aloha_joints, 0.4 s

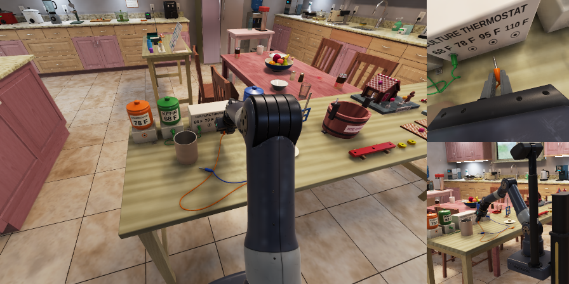R joints 10 42 69 11 35 -19, 704 -92 63, 57 1 -82, 3 -100 1, 13. Torso joints 393. Base. Head -14 40. Camera 24 132 588, 74 -19 -64, -24 -97 0
[0.180, 0.739, 1.202, 0.195, 0.614, -0.332, 0.12, 0.393, 0.000, 0.000, 0.000, -0.247, 0.694]

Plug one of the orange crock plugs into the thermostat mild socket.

[0.105, 0.782, 1.148, 0.127, 0.609, -0.222, 0.08, 0.393, 0.000, 0.000, 0.000, -0.249, 0.694]
